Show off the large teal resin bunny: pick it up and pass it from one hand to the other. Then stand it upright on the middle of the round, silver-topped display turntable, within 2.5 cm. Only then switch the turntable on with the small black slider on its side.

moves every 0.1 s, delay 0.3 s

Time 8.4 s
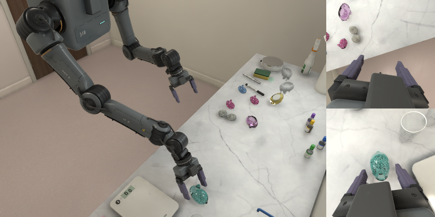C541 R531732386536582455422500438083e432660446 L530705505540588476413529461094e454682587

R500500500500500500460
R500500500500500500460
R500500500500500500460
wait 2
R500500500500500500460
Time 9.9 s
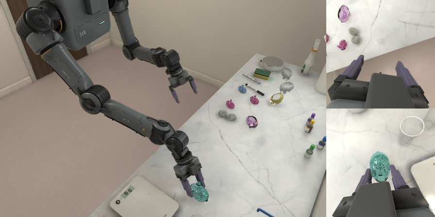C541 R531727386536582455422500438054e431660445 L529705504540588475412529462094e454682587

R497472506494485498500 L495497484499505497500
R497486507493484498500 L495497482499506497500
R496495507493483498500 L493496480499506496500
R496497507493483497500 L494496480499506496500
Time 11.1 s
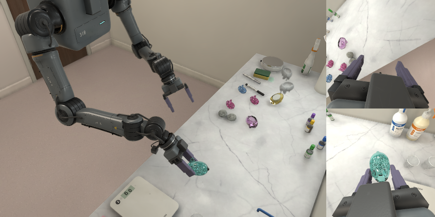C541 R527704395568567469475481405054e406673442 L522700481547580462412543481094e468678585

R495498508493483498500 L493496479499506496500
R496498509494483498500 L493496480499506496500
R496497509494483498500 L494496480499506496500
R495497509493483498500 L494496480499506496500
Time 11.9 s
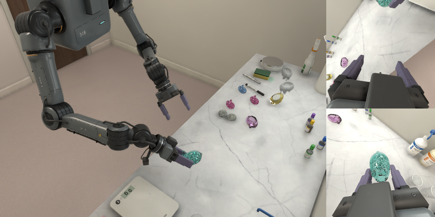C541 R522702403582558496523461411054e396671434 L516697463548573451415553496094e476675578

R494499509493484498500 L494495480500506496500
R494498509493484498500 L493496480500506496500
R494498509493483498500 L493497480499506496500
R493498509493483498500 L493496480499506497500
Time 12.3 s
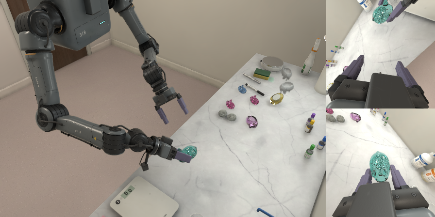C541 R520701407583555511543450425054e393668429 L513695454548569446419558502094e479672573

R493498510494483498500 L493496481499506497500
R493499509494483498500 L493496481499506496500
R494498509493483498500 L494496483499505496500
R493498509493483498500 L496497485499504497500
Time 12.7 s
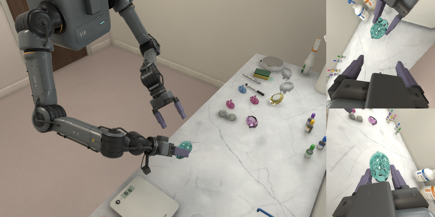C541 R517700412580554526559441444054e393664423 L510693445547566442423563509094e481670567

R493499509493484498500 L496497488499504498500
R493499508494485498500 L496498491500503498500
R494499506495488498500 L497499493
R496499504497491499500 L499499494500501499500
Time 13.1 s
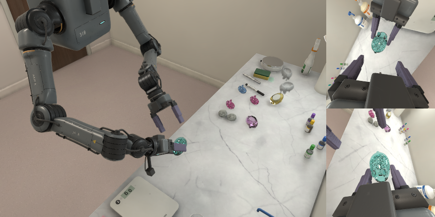C541 R514700416573556541568435468054e396659418 L508692437546563437427567514094e482668562

L499499497
R500499501499499500500
hold
hold
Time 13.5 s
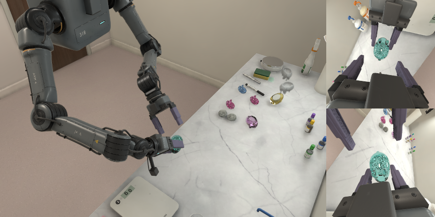C541 R511700418566557549571432484054e398655415 L507691434546562436429569516094e483667560

hold
B501503500
B502508501
B504514502
R501500501 B505520503
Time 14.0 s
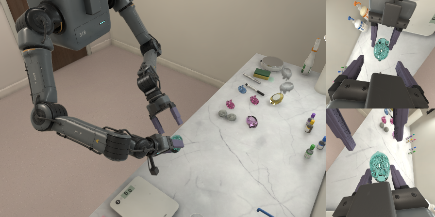C541 R511700418566558548571431484054e398655414 L506691434546562436429569516094e483667560

B506526503
B506531503
B507536504
B508541505
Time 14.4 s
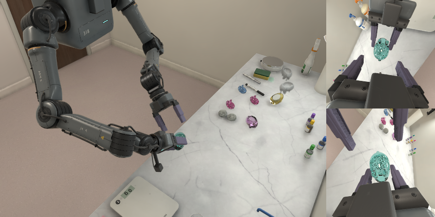C541 R516700423566558548571431485054e403655419 L511691439546562436429569515094e487667564

B509546506
B510550506
B511554506
B512557507
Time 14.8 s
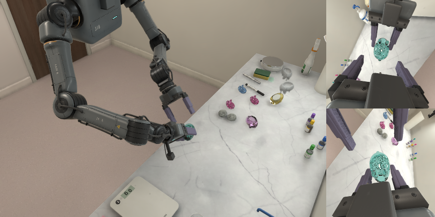C541 R527700437565558549571431486054e415655431 L522691453547562437429569515094e496667578

B513560507
B515563507
B516565508
B516566508
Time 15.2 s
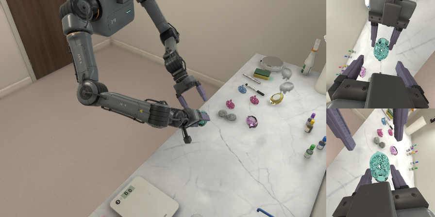C541 R545700459564558551572431487054e432655451 L539691475548562438428569513094e511667599

B516568508
B517569508
B518569508
B518568508
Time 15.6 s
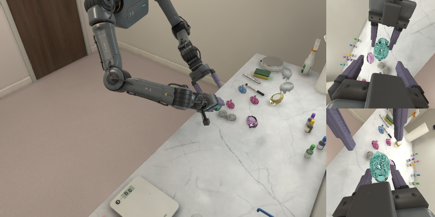C541 R566700485563558552572431489054e454655474 L560691501549562439428569511094e529667624

B518568508
B518567508
B517565508
B517563508
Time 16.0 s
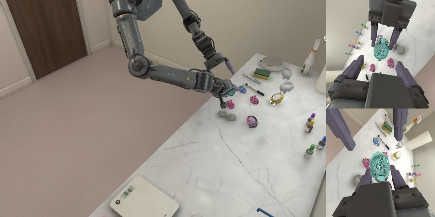C541 R589700513562557554572431491054e476655499 L583691529551562440428569510094e548667651

B516560507
B516557507
B515554507
B514551506
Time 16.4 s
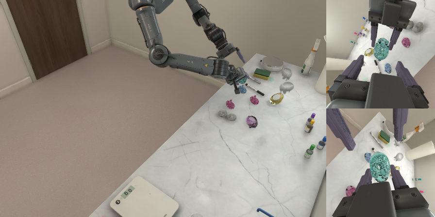C541 R610700540560558555572431492054e498655524 L603691556552562442428569508094e565667678

B512547505
B511542505
B510537505
B509532504
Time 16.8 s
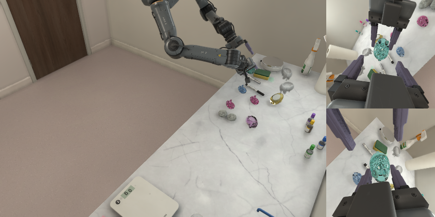C541 R627700564559557556572431494054e516655545 L620691579554562443428569506094e580667700

B507526503
B506521502
B504516502
B503510501
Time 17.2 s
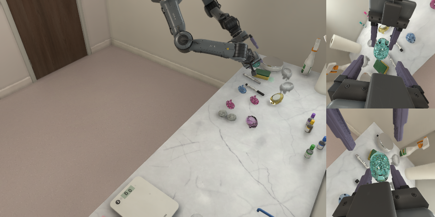C541 R639700580558557557573431495054e528655559 L632691595554562443427569505094e590667715

B501504501
hold
hold
hold
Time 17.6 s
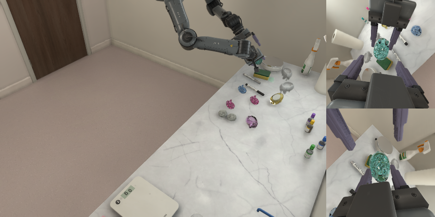C541 R644700587558557558573431495054e533655566 L636691602555562444427569505094e594667722

hold
L504505495500500500487
L509511490
L513515486
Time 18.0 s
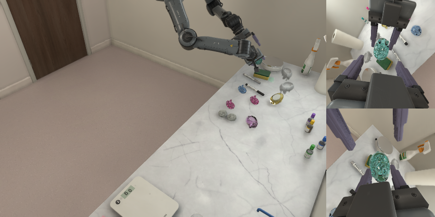C541 R644700587558558558573431495054e533655566 L636691602555562444427569505094e594667722

L515516485
L512513488
L508509492
hold
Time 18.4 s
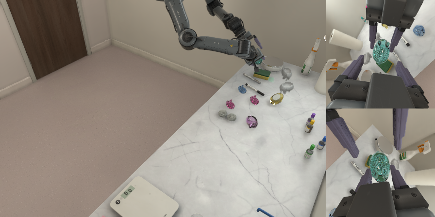C541 R644700587558558558573431495054e533655566 L640695598555562444427569505087e593666718

L500501499
L500500500500500500460
L500500500500500500460
L500500500500500500460
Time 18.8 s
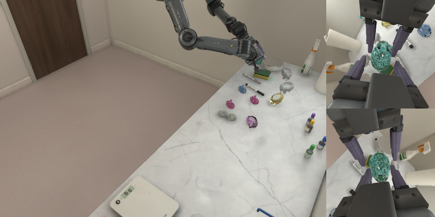C541 R644700587558558558573431495054e533655566 L644700595555562444427569505081e593664714

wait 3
L500500500500500500460
L500500500500500500460
L499500500500500500490
L499500500500500500490
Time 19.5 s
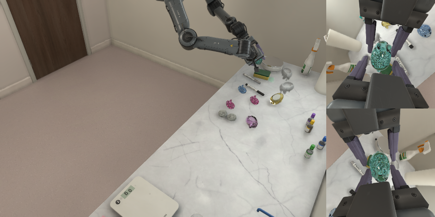C541 R644700587558558558573431495054e533655566 L644700595555562444427569505064e593664714

R501499500500500500522 L500500499500500500490
hold
hold
R500500500 L499500500500501500500
hold
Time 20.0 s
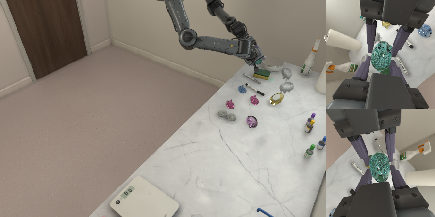C541 R644700587558558558573432496054e533655566 L644699595555562444427569504055e593664714

hold
R499500499 L501500501
R494495495 L504501503499499502500
R489489490 L508502507499498504500
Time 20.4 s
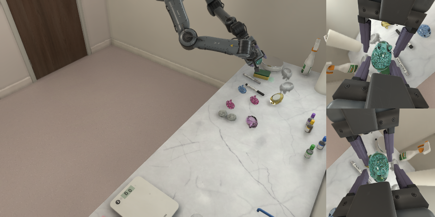C541 R644700587558558558573431496076e533655566 L644700595555562444427569505055e593664714

R484483484501502501500 L512504511499496506500
R484481484501504503500 L517505516498495508500
R497491497502508507500 L520506519497495510500
R512503513504511510460 L522507521497494511500
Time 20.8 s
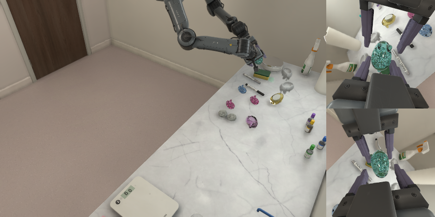C541 R641697585558558558573431495076e531654564 L645700596553563444425566504055e593665715

R520508522505512511460 L523507523498494511500
R520508522504513511460 L523507522498494512500
R520509521504513511500 L523507520497494512500
R520509521504513511460 L522507521497494511500
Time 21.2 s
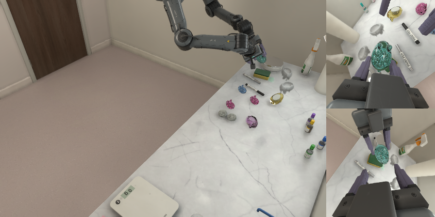C541 R640693583559561553578439484076e528654563 L654703604548569446416555495055e591667717

R519509521504513511460 L522507522498493511500
R519509521504513510461 L522507521498493511500
R519509521504513510500 L522506520498494511500
R519508521504513511500 L523506521498494511500
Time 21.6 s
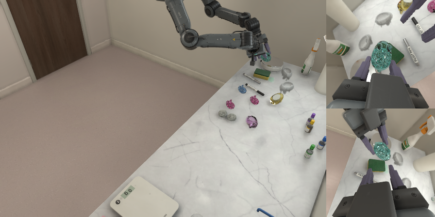C541 R649697593557568546582455465039e537657570 L664706614540575447409538485055e590667716

R519508521504513511500 L523506522497494511500
R519509521504512511500 L522507521497494511500
R518509521504512511500 L521510520498494511500
R519508521504513511500 L520513518498494511500
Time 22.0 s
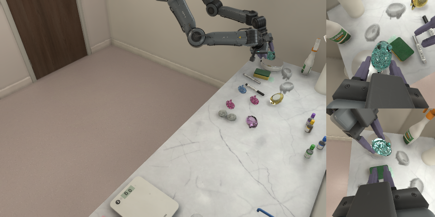C541 R657701603554574539579472446011e547658578 L674710623532579448406521474055e593664714

R518508521504513510500 L514517513498496507500
R516508520503512510500 L507519508499498503500
R512507515502509508500 L502516504
R509504510502506505500 L502511501
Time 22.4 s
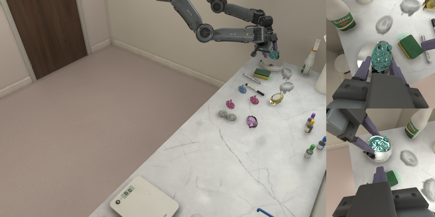C541 R666705612548581534570489429000e558655587 L683714632522582447406503465055e601658712

R504502504 L501507499500500500500
R501500501 L500506500
hold
L500501500
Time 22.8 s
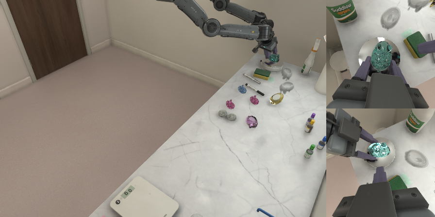C541 R671708619542585531560500420000e567651594 L685722634521582447407500463055e604655712

hold
hold
L499501500500500500521
hold
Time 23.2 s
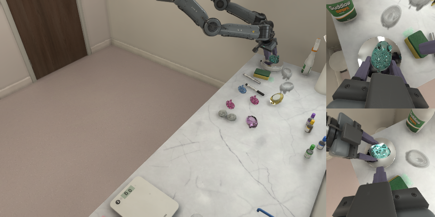C541 R672708619542585531560500420000e567650595 L685723634521582447407500464055e604654711

hold
hold
hold
hold
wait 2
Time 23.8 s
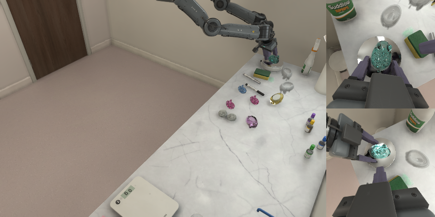C541 R672708619542585531560500420000e567650595 L685723634521582447407500464072e604654711

R501501501 L500496502
R501503501 L498490507
R502505502 L494483514500499501500
R502508502 L490476521501498502500
R504510503 L489481522503495503460
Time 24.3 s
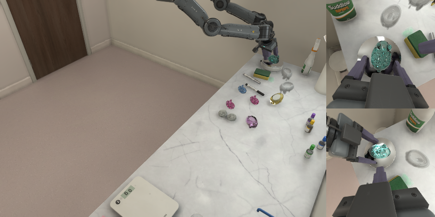C541 R672708619542585531560500420000e567650595 L685722635521582447407500464076e604655712

R505512504 L489495517504491506460
R505513504 L488507510505488509460
R505515504 L488511508506488509500
R505515504 L489511508506488509460
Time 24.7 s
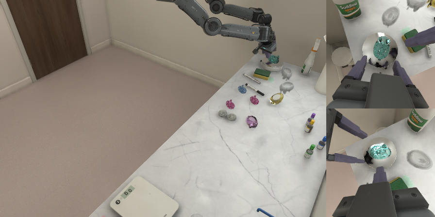C541 R673712620542585531560500420000e568650596 L681714643521584450409499460076e597662717

R505513504 L489511508506487509460
R504510502 L489514507506488509460
R502508501 L490517507505489508466
R501507501 L494519505504491506500
